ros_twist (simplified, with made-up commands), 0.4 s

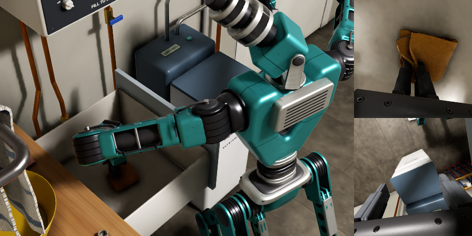R 380 -195 1018, 0 0 -100, 0 100 0, 94. L 386 355 666, 7 0 -100, -100 -2 -7, 13. Camera -669 788 2041, 59 -38 -71, -54 -84 0

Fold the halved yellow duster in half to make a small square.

right_twist: {linear: {x: 0.000, y: 0.000, z: 0.000}, angular: {x: 0.00, y: 0.00, z: 0.00}}
right_gripper: {position: 0.094}
left_twist: {linear: {x: -0.002, y: 0.001, z: 0.002}, angular: {x: 0.01, y: 0.00, z: 0.00}}
left_gripper: {position: 0.008}
